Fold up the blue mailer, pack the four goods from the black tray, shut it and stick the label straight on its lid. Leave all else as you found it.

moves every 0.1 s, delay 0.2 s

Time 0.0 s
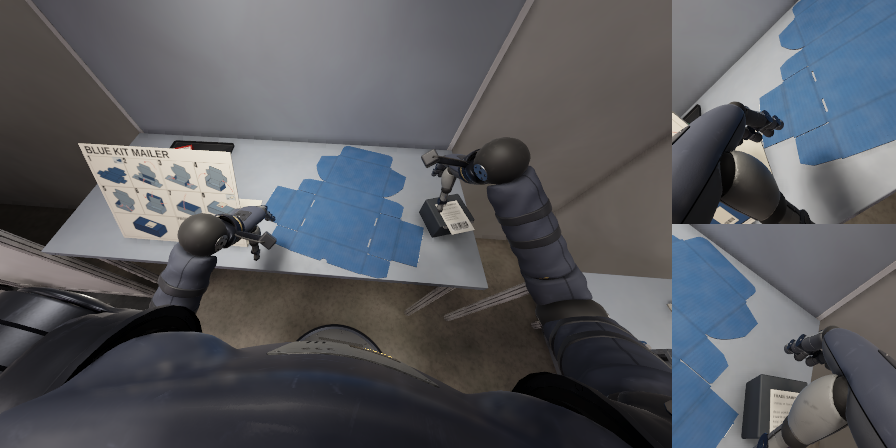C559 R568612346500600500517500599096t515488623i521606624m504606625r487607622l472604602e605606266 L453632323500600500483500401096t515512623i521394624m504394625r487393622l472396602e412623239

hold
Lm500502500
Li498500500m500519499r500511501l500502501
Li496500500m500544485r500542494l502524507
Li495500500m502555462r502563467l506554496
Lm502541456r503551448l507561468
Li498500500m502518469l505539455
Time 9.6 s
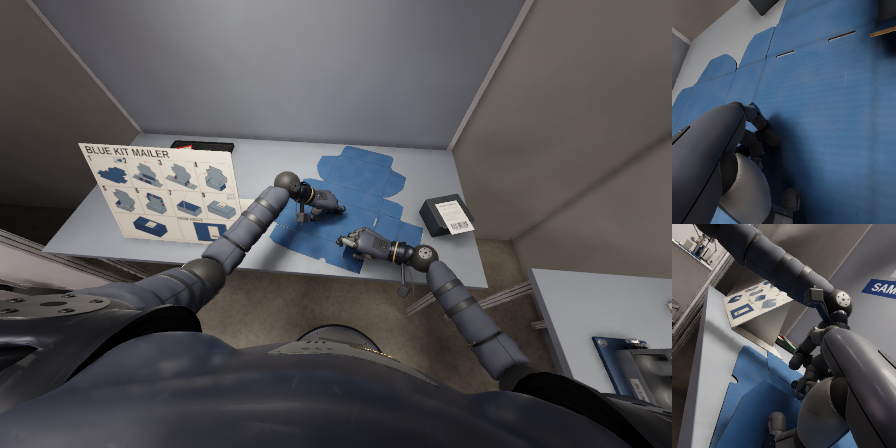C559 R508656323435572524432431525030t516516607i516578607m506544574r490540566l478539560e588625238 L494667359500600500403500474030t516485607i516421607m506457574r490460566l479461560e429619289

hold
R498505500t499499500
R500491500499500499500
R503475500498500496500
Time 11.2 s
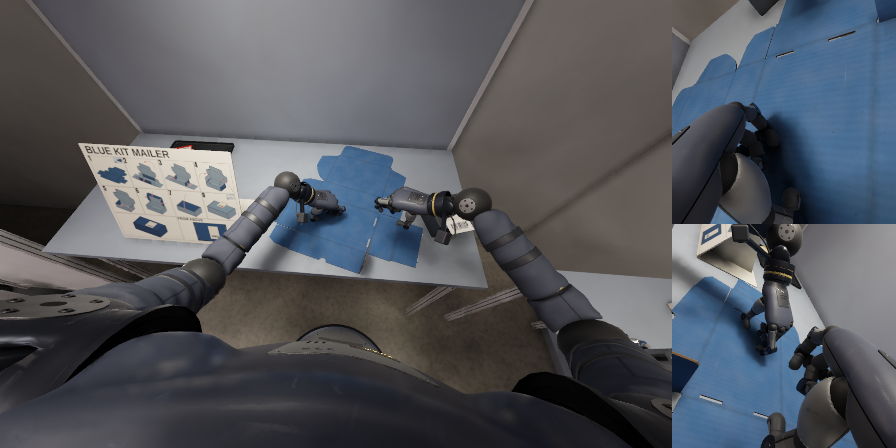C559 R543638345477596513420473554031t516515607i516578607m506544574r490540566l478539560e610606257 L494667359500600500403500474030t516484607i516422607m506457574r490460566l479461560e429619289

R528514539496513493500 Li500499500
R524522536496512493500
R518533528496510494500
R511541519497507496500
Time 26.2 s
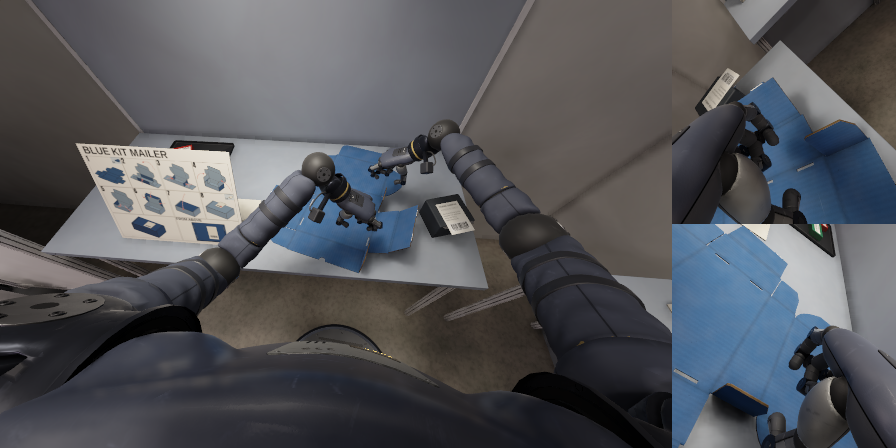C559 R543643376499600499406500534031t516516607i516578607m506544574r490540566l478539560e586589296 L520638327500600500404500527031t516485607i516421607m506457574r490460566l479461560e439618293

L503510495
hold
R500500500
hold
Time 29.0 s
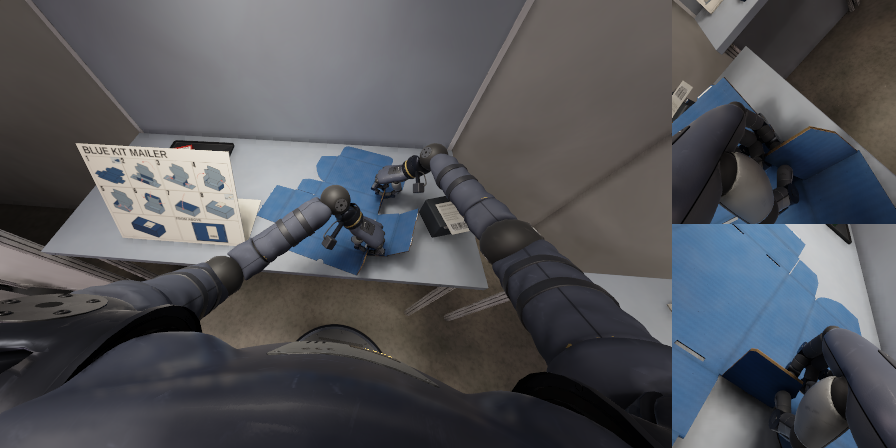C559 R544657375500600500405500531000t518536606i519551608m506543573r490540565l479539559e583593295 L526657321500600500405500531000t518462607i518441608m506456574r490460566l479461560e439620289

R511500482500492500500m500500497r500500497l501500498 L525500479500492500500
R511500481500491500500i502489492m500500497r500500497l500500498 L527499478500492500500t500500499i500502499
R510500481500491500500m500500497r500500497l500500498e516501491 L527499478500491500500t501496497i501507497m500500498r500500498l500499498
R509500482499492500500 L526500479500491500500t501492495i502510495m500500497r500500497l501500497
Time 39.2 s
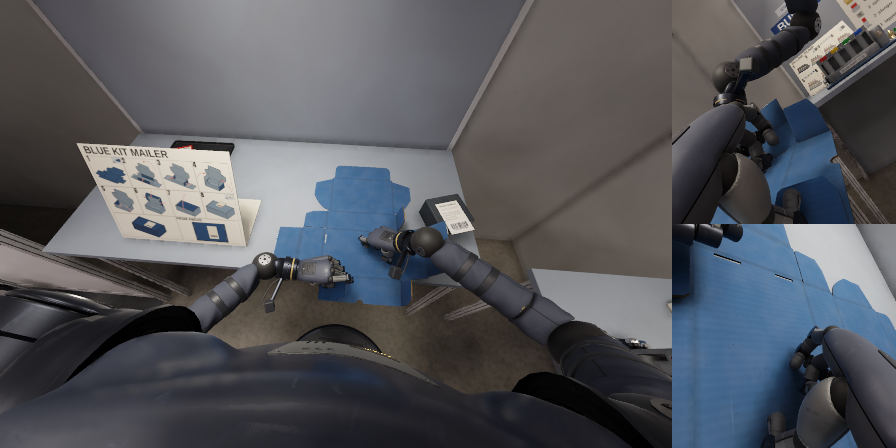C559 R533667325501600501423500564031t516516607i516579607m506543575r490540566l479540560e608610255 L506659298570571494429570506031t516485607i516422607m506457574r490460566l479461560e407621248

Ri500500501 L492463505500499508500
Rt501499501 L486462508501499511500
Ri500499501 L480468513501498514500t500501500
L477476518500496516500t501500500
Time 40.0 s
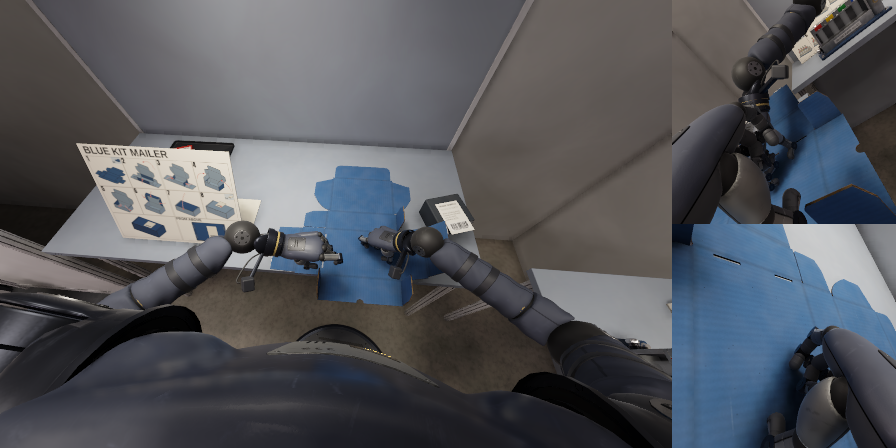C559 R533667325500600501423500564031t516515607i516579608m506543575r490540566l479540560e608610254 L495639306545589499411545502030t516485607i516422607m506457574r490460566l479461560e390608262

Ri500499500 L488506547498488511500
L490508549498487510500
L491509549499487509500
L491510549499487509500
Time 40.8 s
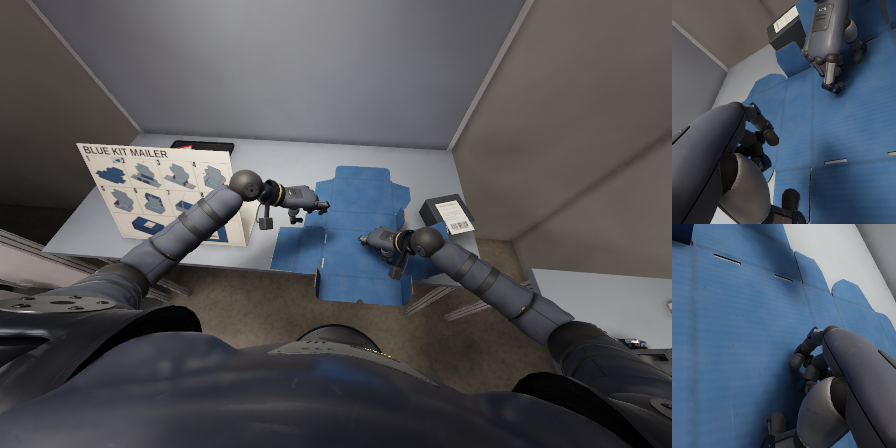C559 R533667325500600501423500564031t516515607i516578608m506543575r490540566l479540560e608610254 L482643346513599503406513468030t515485607i516422607m506457574r490460566l479461560e398607283

L492536518501495501500
Rt500499500 L494529511501497500500
L497517505
L499506502
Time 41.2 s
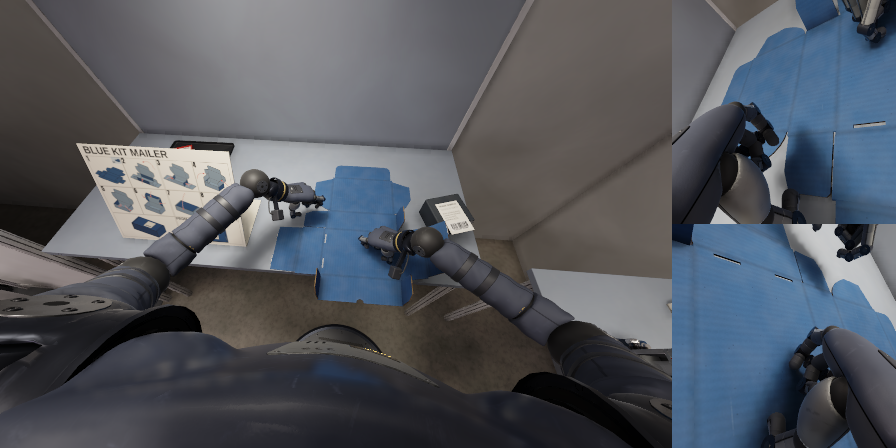C559 R533667325501600501423500564031t516515607i516578608m506543575r490540566l479540560e608610254 L479657358508600503410508457030t515485607i516422607m506457574r490460566l479461560e405610286

L500501500
hold
L500502500
L501508500
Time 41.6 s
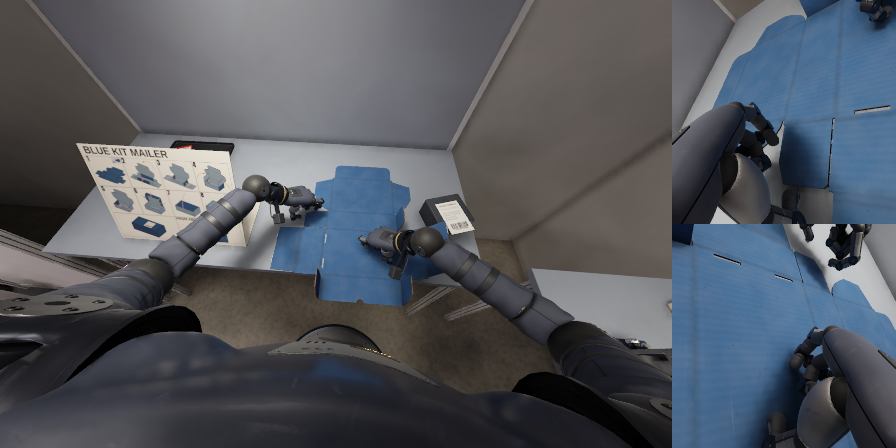C559 R533667325500600501423500564031t516515607i516578608m506543575r490540566l479540560e608610254 L478662360508600504411509456030t515485607i516422607m506457574r490460566l479461560e406611286

L502515500500499500500
L502514500
L502509500
Rt501500501 L503504501
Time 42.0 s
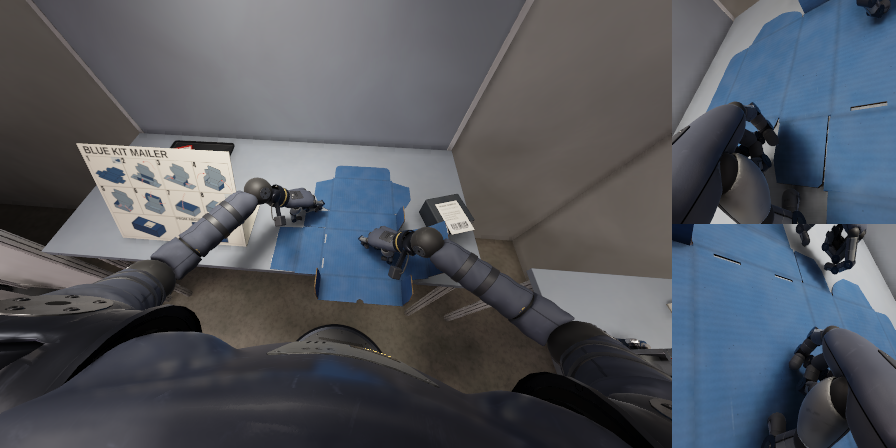C559 R533667325500600501423500564031t516515607i516578608m506543575r490540566l479540560e608610254 L478666359508600504411509455030t515485607i516422607m506457574r490460566l479461560e407612285

Ri500500499 L505502501
L506501500
L506500500t501500500
Ri500500501 L505497500499500501500
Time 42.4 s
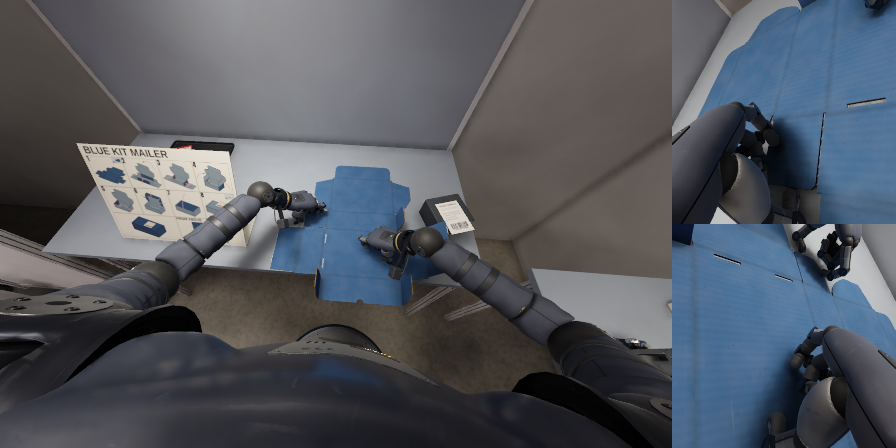C559 R533667325501600501423500564030t516516607i516578607m506543575r490540566l479540560e608610254 L480667360508600504411509455030t515485607i516422607m506457574r490460566l479461560e408613285

L505494500498500503500
L505491500498500504500t503499499
Rt501499500 L506489500497500505500t503498499
Ri500501500 L507487499496500506500t504498499
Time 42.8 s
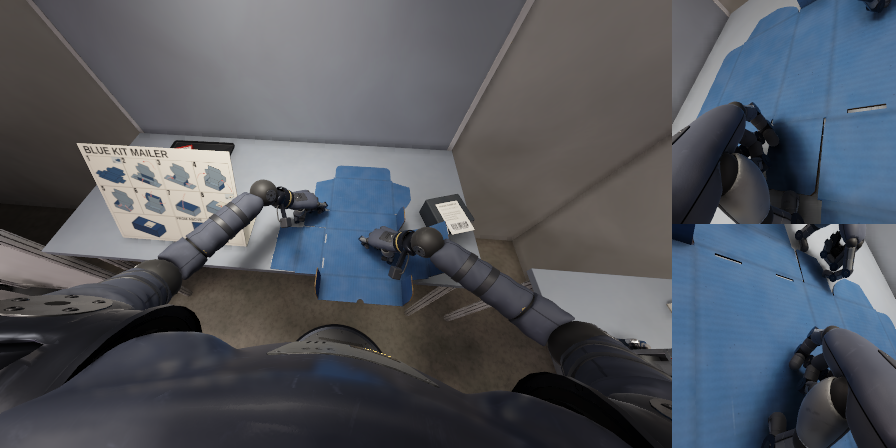C559 R533667325501600501423500564030t516516607i516578607m506543575r490540566l479540560e608610254 L480666359504600502411505455032t514486608i516422607m506457574r490460566l479461560e409612287

L509486499496500507500
L512486499496500508500
Rt502499500 L514487499496500508500t504498499
L515489499496500507500t505498499
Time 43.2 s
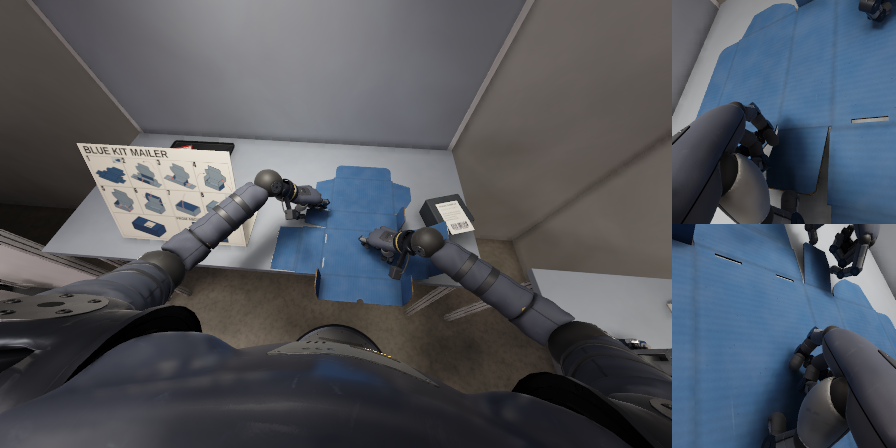C559 R533667325501600501423500564030t515516607i516578607m506543575r490540566l479540560e608610254 L482660359495600498411494455031t514485607i516422607m506457574r490460566l479461560e412610293

L513491498496499506500
L498495499500499498500
Ri500500501 L482501500505500489500
L477510501507500486500t501500500
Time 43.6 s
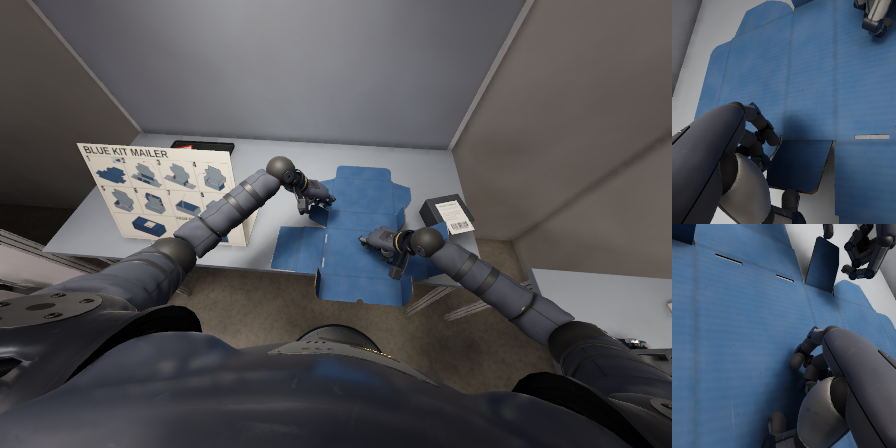C559 R533667325501600501423500564031t516516607i516578607m506543575r490540566l479540560e608610254 L486655359485599493412484456030t515484607i516422607m506457574r490460566l479461560e416609297

L483519501507500487500t498501500
L493524501507500488500t497501500
L502522501506500488500
L510511500504500492500
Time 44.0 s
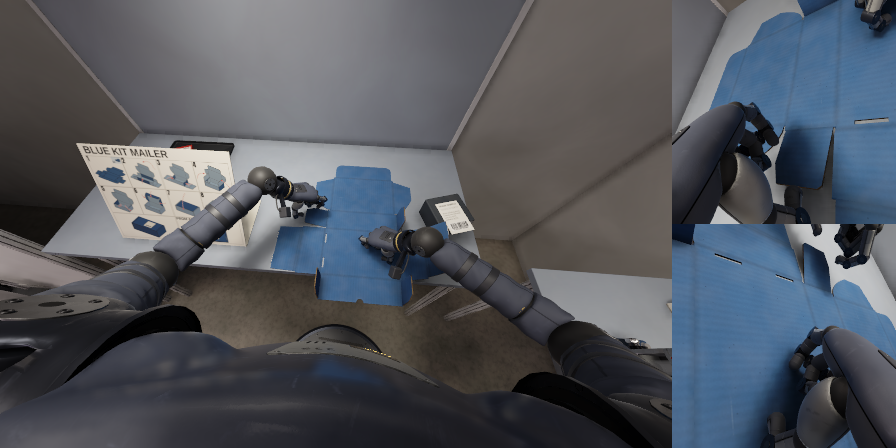C559 R533667325501600501423500564031t516515607i516578607m506543575r490540566l479540560e608609254 L479659359503600501410503456029t519483607i516421607m506457574r490460566l479461560e407610288

Ri499501501 L515499499502499496500
Rt500499501 L517485499502500496500t500501500
L518477499503500494500
L520476499504500492500
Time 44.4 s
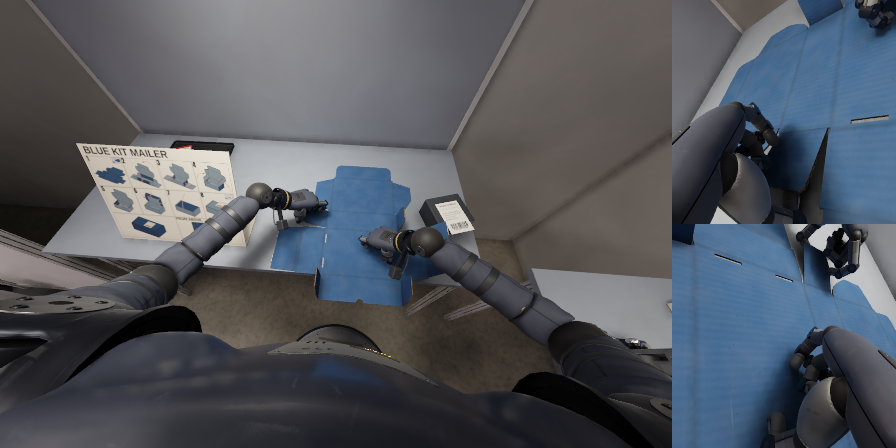C559 R533667325500600501423500564030t516515607i516578608m506543575r490540566l479540560e608610254 L483664359515599508412517456030t516484607i516421607m506457574r490460566l479461560e408613283

L524480498505500490500e508508494
L527486497506500488500e511511490
L527493497506500487500
Ri499501500 L520498498506500488500
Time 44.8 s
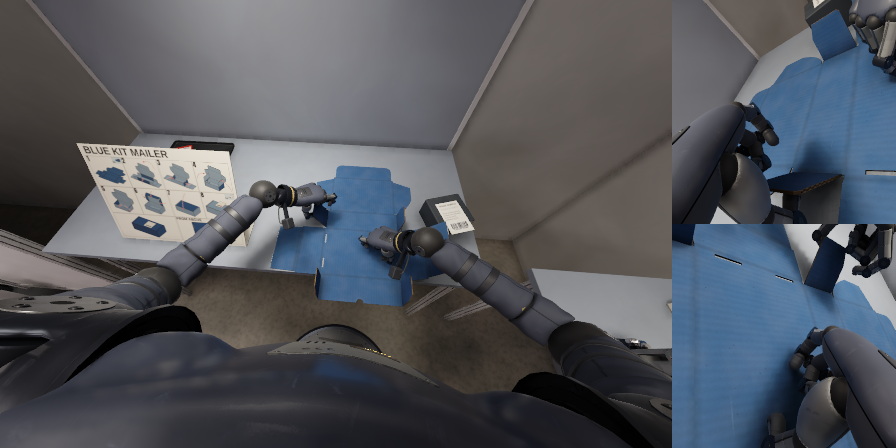C559 R533667325500600501423500564031t516515607i516578608m506543575r490540566l479540560e608610254 L492654359527595514415530457030t516485607i516421607m506457574r490460566l479461560e409615282

Rt500499500 L514502499506500489500
L511503499505500489500
L511505498505500489500
L512508498506500488500
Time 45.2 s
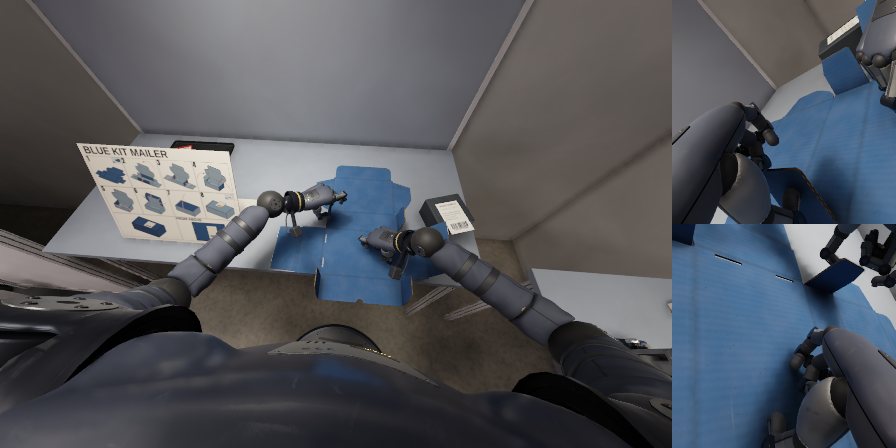C559 R533667325500600501423500564031t516515607i516578608m506543575r490540566l479540560e608610254 L502652358543587522422549461030t516485607i516421607m506457574r490460566l479461560e413619277

L513511498507500487500
L511513499505500490500
L509514500503500494500
L507513500502500497500t499500500
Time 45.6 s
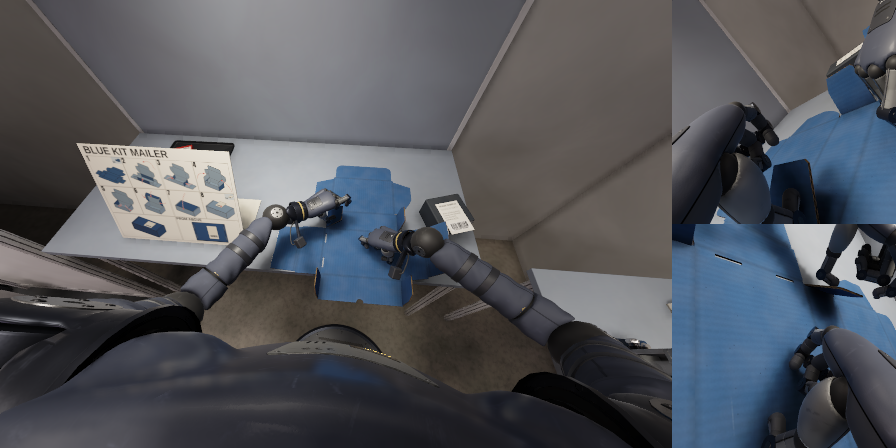C559 R533667325501600501423500564031t516515607i516578607m506543575r490540566l479540560e608610254 L507654357558576529432565466030t516484607i516421607m506457574r490460566l479461560e421624271

L505511500
L503507500501500499500
L502505501500500500500
R501505500499500501500 L500491502498500502500t501501500
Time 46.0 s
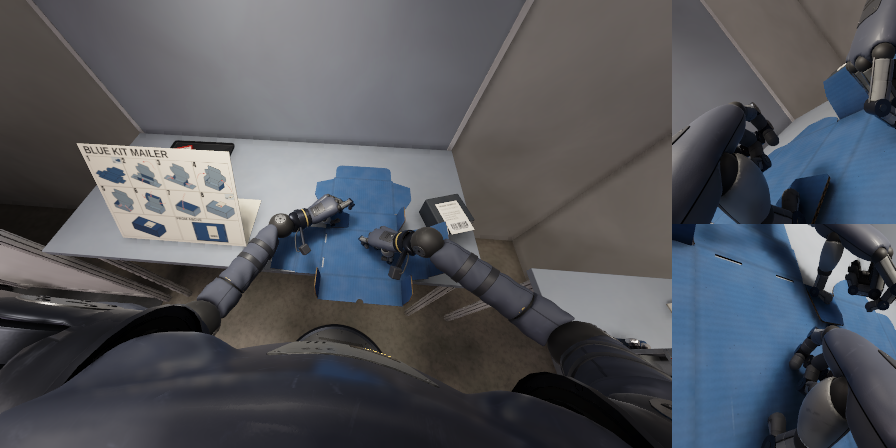C559 R533667325501600501423500564031t515515607i516579607m506543575r490540566l479540560e608610255 L510658357563571531436570468030t515484607i516421607m506457574r490460566l479461560e428627269

L497475502497500505500
L491463500496501508500
Ri500501500 L485463495495503511500
L481471491494504513500
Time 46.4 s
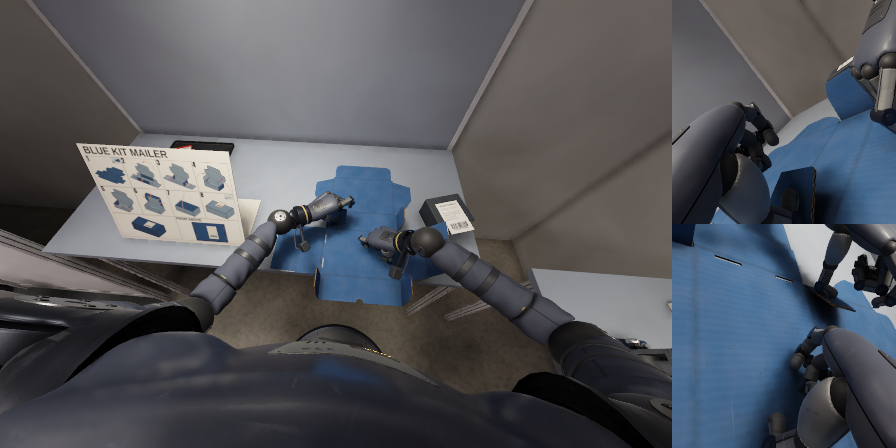C559 R533667325500600500423500564031t516515607i516579608m506543575r490540566l479540560e607609254 L509653357559575530433566466030t515485607i516421607m506457574r490460566l479461560e422625270

L478480489493504515500
R501506499 L474486487493504516500
Rt501499500 L470490484493506516500
Ri500499500 L465497480494507514500
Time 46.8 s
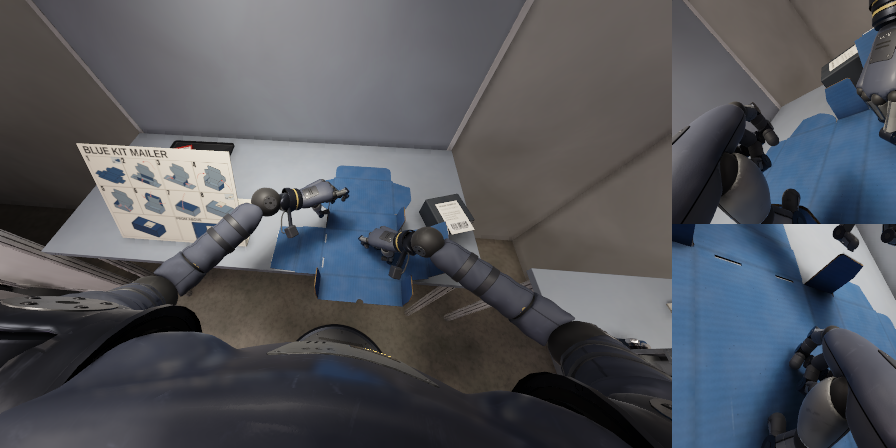C559 R533667325500600500423500564031t516515607i516579608m506543575r490540566l479540560e608610254 L499640352542589519418546465030t516485607i516421607m506457574r490460566l479461560e403612280

Rt501499501 L462504477494508513500
L460509475495509512500
L460512474496509511500
L460515476497508510500
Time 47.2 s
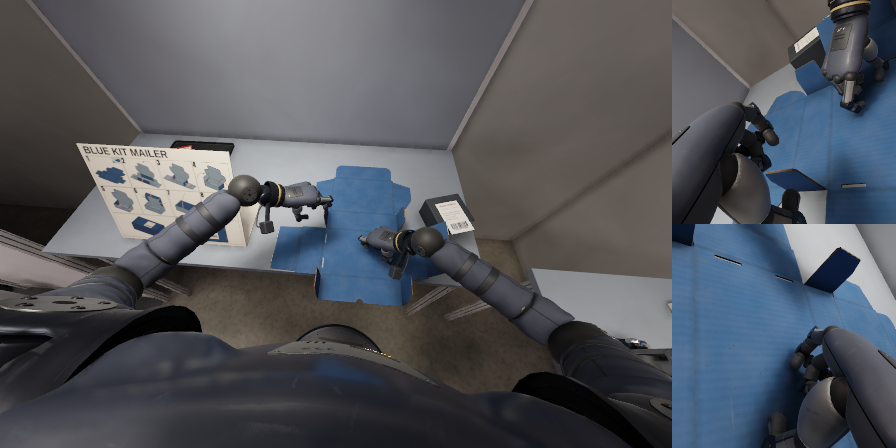C559 R533667325500600500423500564031t516515607i516579607m506543575r490540566l479540560e608610254 L485639344525596509408527470030t516485607i516421607m506457574r490460566l479461560e394605280

L461520479497507509500
L464529488498505506500
L470536497498503503500
L478535503499500501500
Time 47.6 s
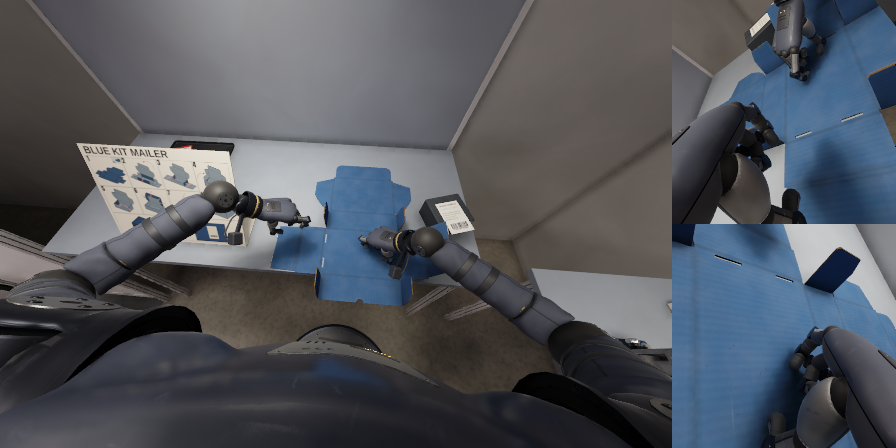C559 R533667325500600500423500564031t516515607i516579608m506543575r490540566l479540560e608610254 L465647332510599503402510482030t516485607i516421607m506457574r490460566l479461560e381594273

L486529505
L493517504
L498506502
Rt500499501
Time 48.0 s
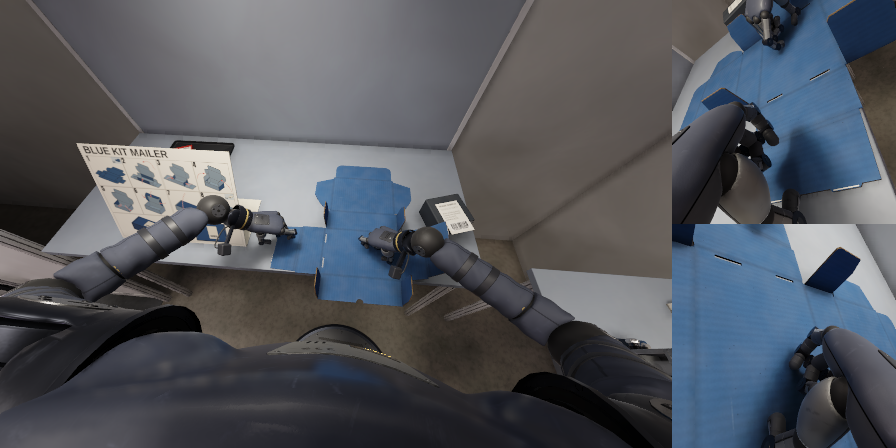C559 R533667325500600500423500564031t516515607i516578608m506543575r490540566l479540560e608609254 L456661333508600501402509482030t516485607i516422607m506457574r490460566l479461560e382596270

hold
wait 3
L500500502
Rt499499501
hold
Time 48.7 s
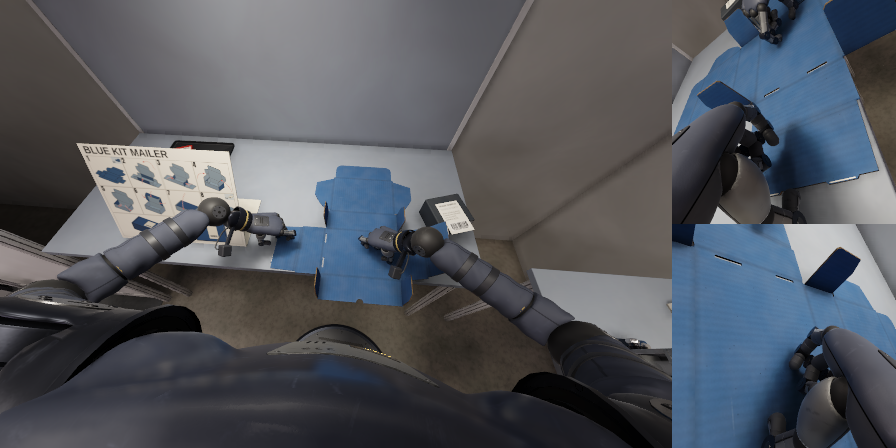C559 R533667325500600500423500564031t516515607i516578608m506543575r490540566l479540560e608610254 L456661333508600502402508482030t516485607i516421607m506457574r490460566l479461560e382596270

hold
L502509501
L504516502500501500500
L503515502
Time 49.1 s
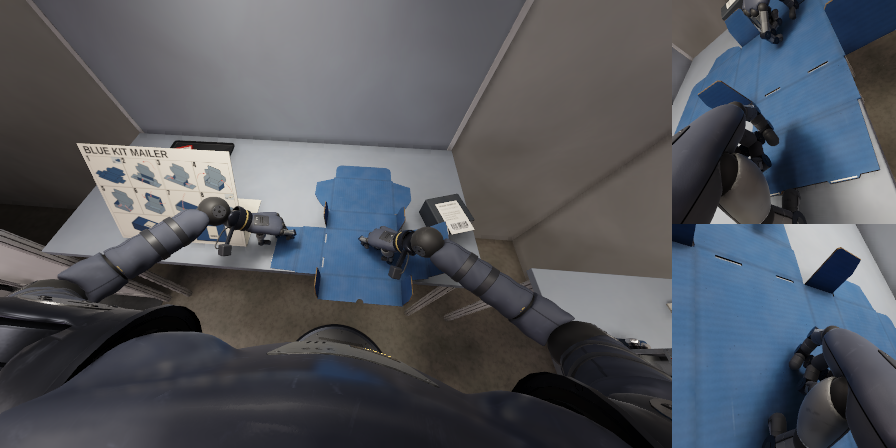C559 R533667325500600500423500564031t515515607i516578607m506543575r490540566l479540560e608610254 L456662333508600502402508482030t516485607i516421607m506457574r490460566l479461560e382596271

Rt499500501 L502509502
L503505501
L504502500
L505501500
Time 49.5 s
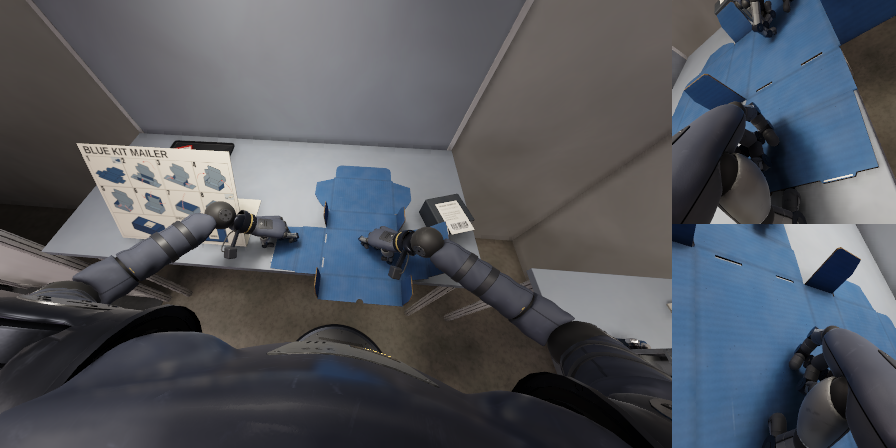C559 R533667325500600500423500564031t515516607i516578607m506543575r490540566l479540560e608610254 L457667334508600502402509483030t516485607i516421607m506457574r490460566l479461560e385599271

L506500500
L504497501499500501500
Rt499499501 L504494501499500503500t501499500
L504491500499500505500t501498499
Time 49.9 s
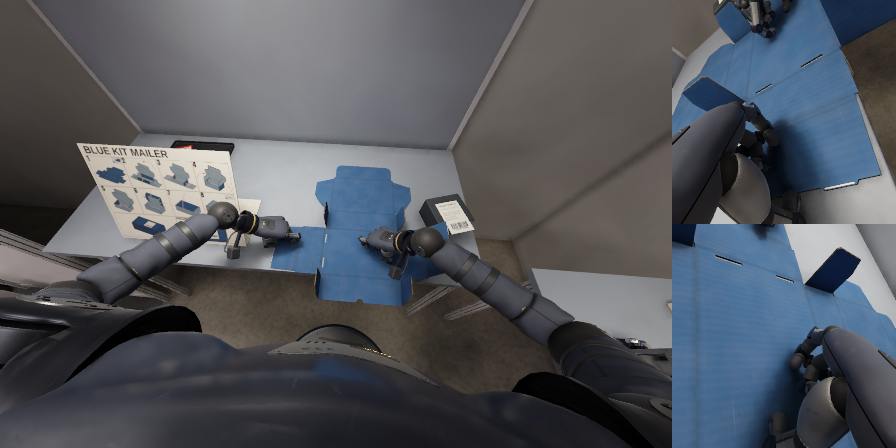C559 R533667325500600500423500564030t515516607i516578607m506543575r490540566l479540560e608610254 L459667333508600502402508483032t515486607i516421607m506457574r490460566l479461560e386600271

L505489500499500506500
L507487500499500507500t501497499
L509486500498499507500
L512486500498499508500t501497498
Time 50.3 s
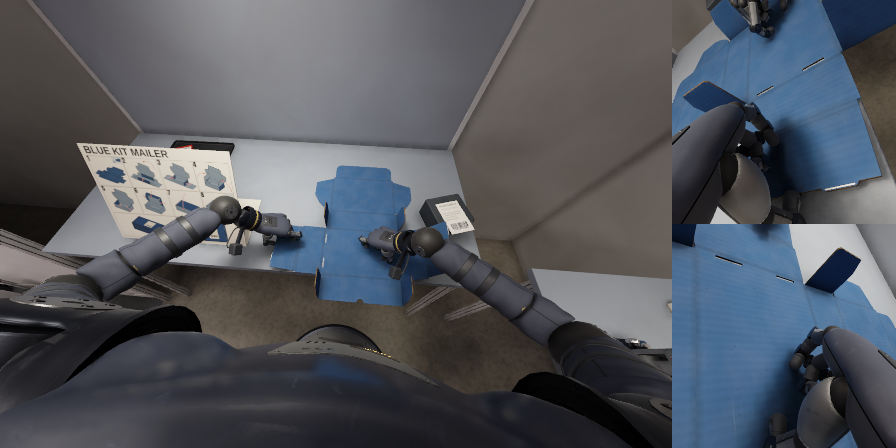C559 R533667325500600500423500564031t514515607i516578607m506543575r490540566l479540560e608610254 L460662333498600500401498483032t515486608i516421607m506457574r490460566l479461560e386598274

L514487500498500508500t502496498
L517488499498500509500
Rt501500501 L516490499498500508500
L507498500499500501500
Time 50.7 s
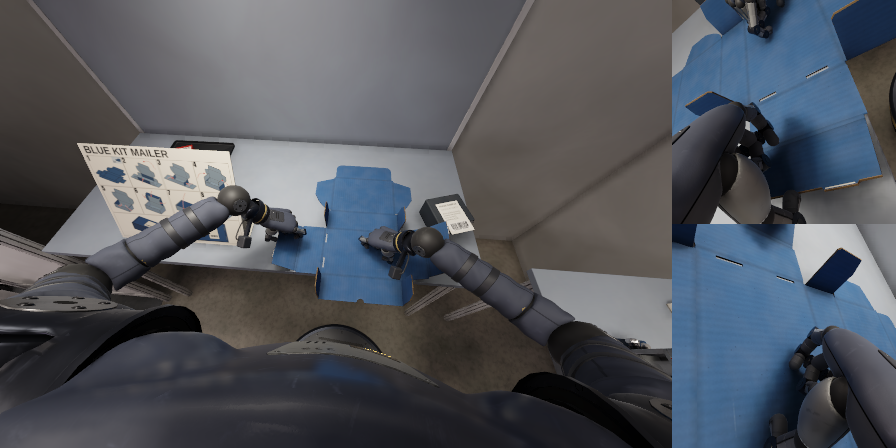C559 R533667325500600500423500564031t514515607i516578607m506543575r490540566l479540560e608610254 L463657333487599498402487483031t515485608i516422607m506457574r490460566l479461560e387598278

L496508501501500494500t501497498
L490515500501499491500
L490516500501499489500
L491511501502500488500
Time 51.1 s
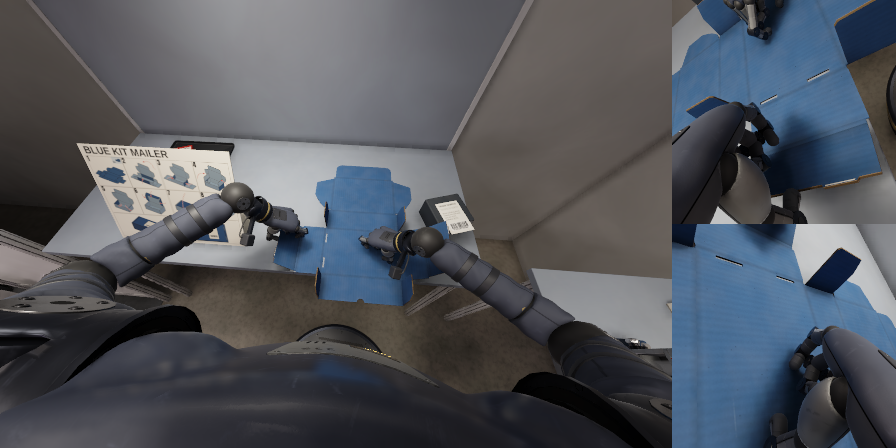C559 R533667325500600500423500564031t514516607i516578607m506543575r490540566l479540560e608610255 L462658333489599498402489483030t516484607i516421607m506457574r490460566l479461560e387598279

L491505501502500487500
L489500501502500487500
L488496502502499489500t500501500
Rt501499501 L491496502502499494500t500503501
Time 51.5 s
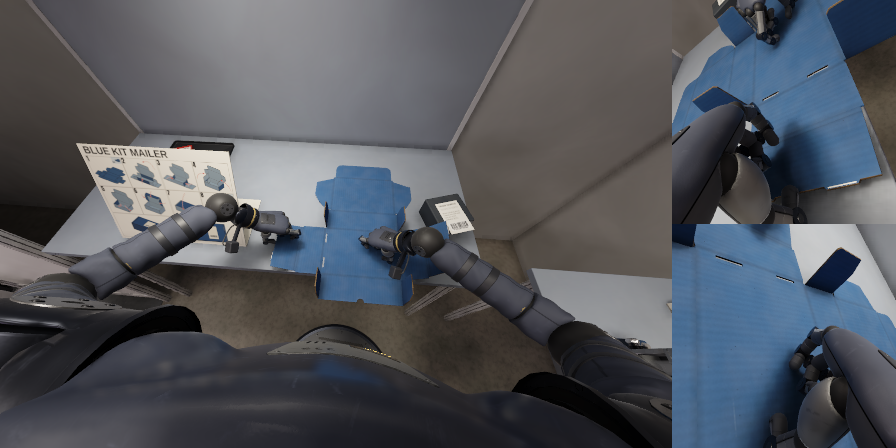C559 R533667325500600500423500564030t514516607i516578607m506543575r490540566l479540560e608609254 L459660333506600500402506483027t516482606i516421607m506457574r490460566l479461560e384597273

Lt499503501
hold
hold
hold
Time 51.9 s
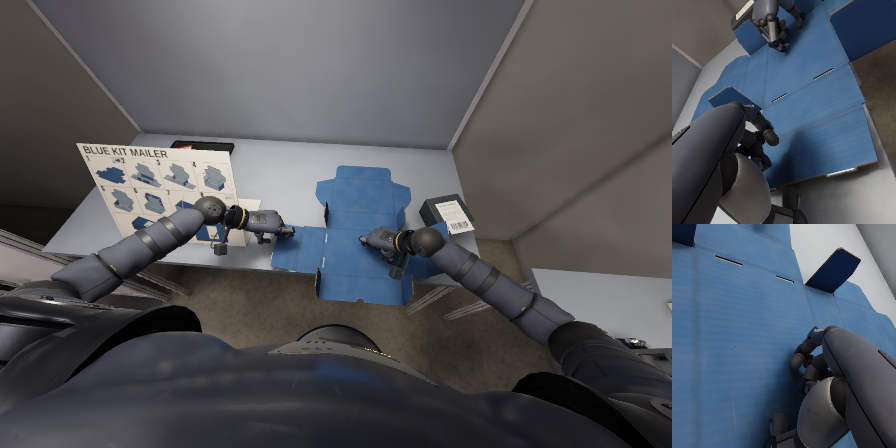C559 R533667325500600500423500564030t514516607i516578607m506543575r490540566l479540560e608610254 L456659334514599503402514483030t516484607i516421607m506457574r490460566l479461560e381595270

hold
hold
L500501501
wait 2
Rt502500501 L501509500500500498500
L503516500500500496500
L504516500500500495500
L505512501501500495500
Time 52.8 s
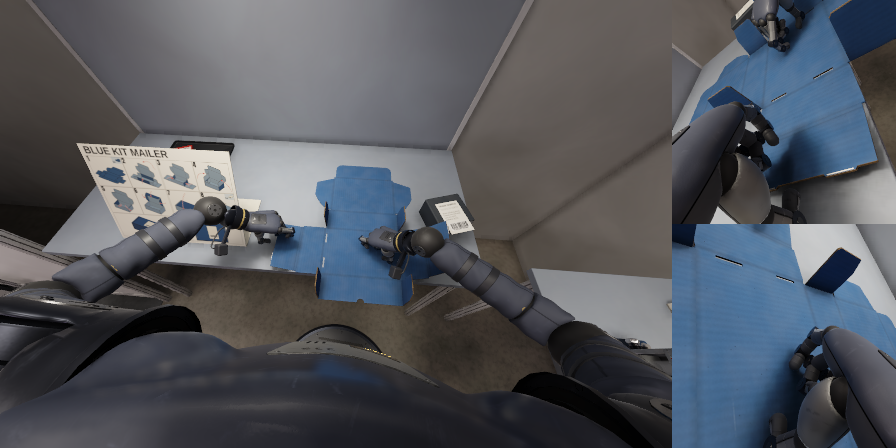C559 R533667325500600500423500564030t514516607i516578607m506543575r490540566l479540560e608609254 L456662333515599503403516483030t516485607i516421607m506457574r490460566l479461560e382597269

Rt501499501 L511506500501500496500
L518499499501500496500
L523490499
L525484499
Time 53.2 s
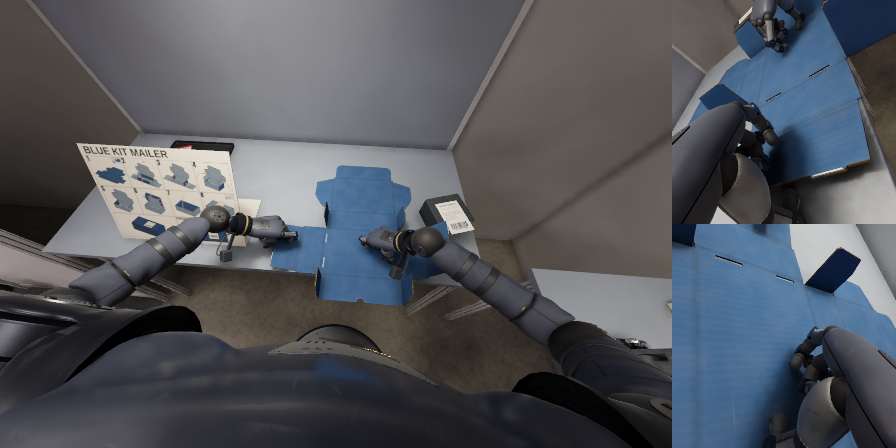C559 R533667325500600500423500564030t515516607i516578607m506543575r490540566l479540560e608609254 L460665333521598504404522483030t516485607i516421607m506457574r490460566l479461560e385600268

L522485499
L521489499
L521485499499500503500t501499500
L522477499498500507500
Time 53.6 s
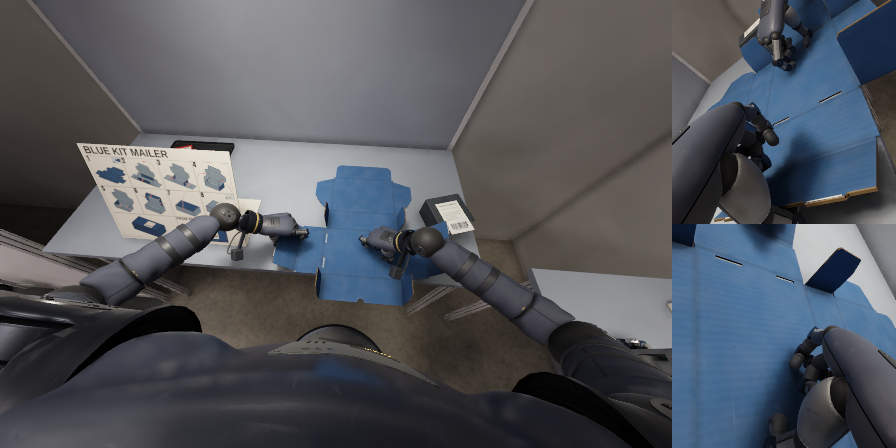C559 R533667325500600500423500564031t514515607i516578607m506543575r490540566l479540560e608609254 L469660333523597505404524483031t515485607i516421607m506457574r490460566l479461560e386602270

L526474498497500512500
L531475498497500515500
L534480498497500517500
L536486498497500518500t501499499
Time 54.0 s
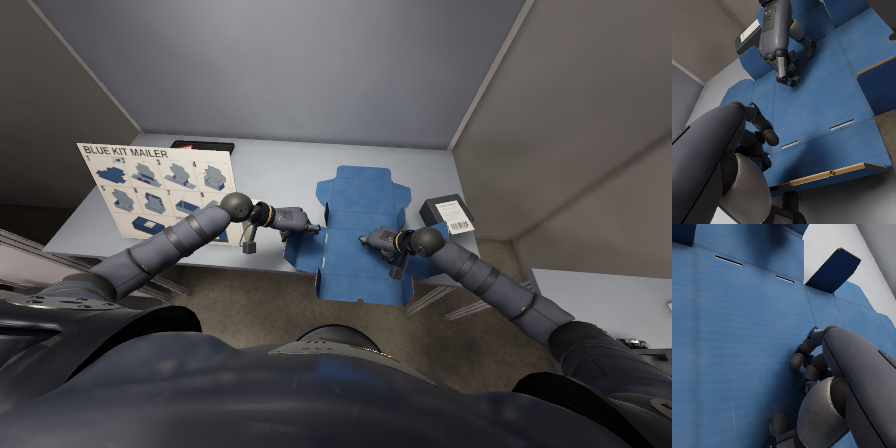C559 R533667325500600500423500564031t514515607i516578607m506543575r490540566l479540560e608609254 L478651332513599502402514483031t516485607i516422607m506457574r490460566l479461560e389602277

L536492498496500517500
Rt502500501 L530497499497499515500t501498499l500501500
L504501501499499506500
L477503503500500496500
